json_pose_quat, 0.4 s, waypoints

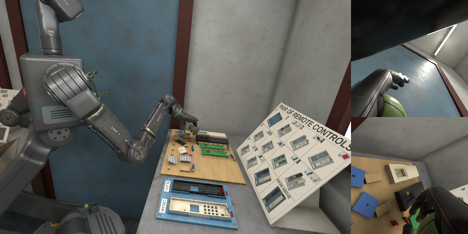R 559 -202 40, 3 -39 -92, 98 -18 11, 9, tips 18 30 107, 18 64 108, 7 43 74, -10 40 66, -21 39 60. L 218 150 263, 84 -23 49, 44 -24 -86, 96, tips 15 12 123, 21 -106 124, 4 -106 125, -13 -107 122, -28 -104 102. Base. Camera -18 -821 435, 56 76 -33, 81 -58 8
{"right": {"position": [0.559, -0.202, 0.040], "rotation": [0.164, 0.759, 0.620, -0.114], "gripper": 0.009, "thumb": [0.018, 0.030, 0.107], "index": [0.018, 0.064, 0.108], "middle": [0.007, 0.043, 0.074], "ring": [-0.010, 0.040, 0.066], "little": [-0.021, 0.039, 0.060]}, "left": {"position": [0.218, 0.150, 0.263], "rotation": [0.482, -0.326, 0.383, -0.717], "gripper": 0.096, "thumb": [0.015, 0.012, 0.123], "index": [0.021, -0.106, 0.124], "middle": [0.004, -0.106, 0.125], "ring": [-0.013, -0.107, 0.122], "little": [-0.028, -0.104, 0.102]}, "base": [0.000, 0.000, 0.000]}

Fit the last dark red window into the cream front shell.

{"right": {"position": [0.571, -0.239, 0.036], "rotation": [-0.007, 0.776, 0.629, 0.030], "index": [0.017, 0.063, 0.107], "middle": [0.007, 0.043, 0.073], "ring": [-0.010, 0.041, 0.065], "little": [-0.022, 0.039, 0.059]}, "left": {"position": [0.219, 0.148, 0.264], "rotation": [0.480, -0.332, 0.385, -0.715]}, "base": [0.000, 0.001, 0.000]}
